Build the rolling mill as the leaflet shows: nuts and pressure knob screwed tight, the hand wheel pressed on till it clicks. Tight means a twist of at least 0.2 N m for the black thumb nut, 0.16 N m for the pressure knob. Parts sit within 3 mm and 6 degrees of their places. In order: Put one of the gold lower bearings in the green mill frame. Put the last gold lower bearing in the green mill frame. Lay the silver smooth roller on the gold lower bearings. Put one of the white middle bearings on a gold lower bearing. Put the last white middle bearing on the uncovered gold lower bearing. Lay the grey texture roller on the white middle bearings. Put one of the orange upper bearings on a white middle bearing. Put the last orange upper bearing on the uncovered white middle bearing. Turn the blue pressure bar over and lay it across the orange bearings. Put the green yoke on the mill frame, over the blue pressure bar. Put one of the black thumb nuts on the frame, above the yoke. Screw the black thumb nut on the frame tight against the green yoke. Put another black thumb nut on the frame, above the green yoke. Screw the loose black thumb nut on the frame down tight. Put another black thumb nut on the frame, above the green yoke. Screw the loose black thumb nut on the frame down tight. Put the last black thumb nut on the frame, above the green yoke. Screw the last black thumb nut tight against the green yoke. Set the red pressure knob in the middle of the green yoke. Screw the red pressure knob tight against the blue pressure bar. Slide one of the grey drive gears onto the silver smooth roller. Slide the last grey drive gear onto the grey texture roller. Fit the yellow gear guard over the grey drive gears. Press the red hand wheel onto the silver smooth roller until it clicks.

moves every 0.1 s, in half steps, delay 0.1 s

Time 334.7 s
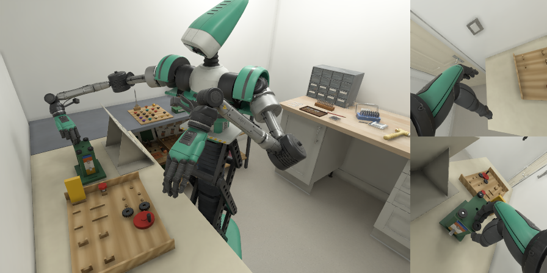C529 R337648508500600499580499440032t514523624i524569625m506570625r490542560l478540553e389584554 L487598377500600500556500583096t515512623i521394624m504394625r487393622l472396602e568598413

R500498500m500499500r500499505
Rr500500502l500499504
R499500502502500501500r500500501l500500502
hold
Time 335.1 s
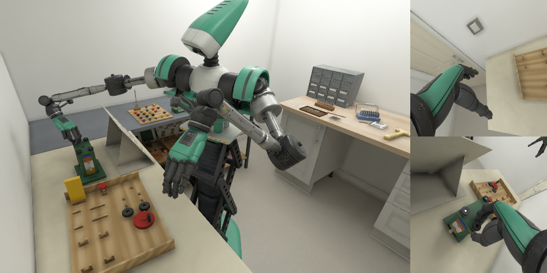C529 R337648508501600500589499454031t515524624i524570625m506570625r490540565l478539559e388585544 L487598377500600500556500583096t515512623i521394624m504394625r487393622l472396602e568598413

hold
hold
R500498500
R506498501
